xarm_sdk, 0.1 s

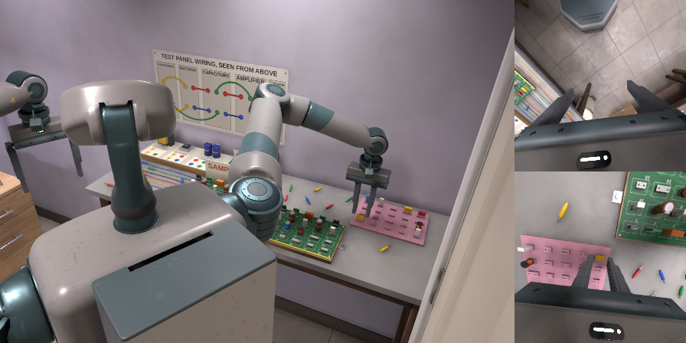R 191 -785 52, 0 0 -100, 89 45 0, 33. L 623 28 254, 0 0 -100, 0 100 0, 128. Base. Camera -440 150 837, 68 -53 -51, -61 -80 2
right.set_servo_cartesian([190.6, -784.8, 52.3, 179.9, 0.2, 116.6])
right.set_gripper_position(221)
left.set_servo_cartesian([623.4, 28.1, 253.8, 179.9, -0.1, 180.0])
left.set_gripper_position(850)
base.move(0.0, 0.0, 0.0)

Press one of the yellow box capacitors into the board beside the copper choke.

right.set_servo_cartesian([190.4, -785.2, 35.8, 179.9, 0.1, 116.1])
left.set_servo_cartesian([623.5, 27.8, 253.8, 179.9, -0.2, 180.0])
